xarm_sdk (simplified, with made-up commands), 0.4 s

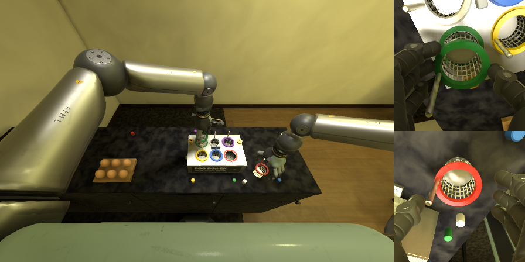R 404 -348 976, 0 -1 -100, -85 -52 1, 79, tips 0 -50 145, 23 47 147, 0 47 146, -23 47 147. L 544 -29 1059, -1 -1 -100, -93 37 0, 60, tips 0 42 145, 23 -29 147, 0 -36 147, -23 -27 147. Base. Head 0 52. Camera 131 -2 1616, 62 0 -79, 0 -100 0
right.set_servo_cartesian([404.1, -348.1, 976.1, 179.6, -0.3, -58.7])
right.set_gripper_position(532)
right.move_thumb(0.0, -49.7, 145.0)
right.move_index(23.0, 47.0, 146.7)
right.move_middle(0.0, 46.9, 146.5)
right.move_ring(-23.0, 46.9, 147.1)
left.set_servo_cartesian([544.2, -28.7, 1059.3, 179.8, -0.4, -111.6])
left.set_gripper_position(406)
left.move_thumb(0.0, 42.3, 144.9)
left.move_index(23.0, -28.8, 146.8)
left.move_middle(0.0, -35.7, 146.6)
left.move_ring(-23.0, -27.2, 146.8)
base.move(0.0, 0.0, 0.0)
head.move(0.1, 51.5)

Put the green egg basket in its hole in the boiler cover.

right.set_servo_cartesian([403.3, -348.4, 947.8, 179.8, -0.4, -58.8])
right.set_gripper_position(448)
right.move_thumb(0.0, -44.7, 145.1)
right.move_index(23.0, 39.4, 146.7)
right.move_middle(0.0, 39.1, 146.5)
right.move_ring(-23.0, 41.0, 147.1)
left.set_servo_cartesian([543.0, -28.4, 1016.4, 179.8, -0.4, -111.7])
left.set_gripper_position(401)
left.move_thumb(0.0, 43.3, 144.9)
left.move_index(23.0, -29.8, 146.8)
left.move_middle(0.0, -36.7, 146.6)
left.move_ring(-23.0, -28.2, 146.8)
base.move(0.0, 0.1, 0.0)
head.move(0.0, 51.5)
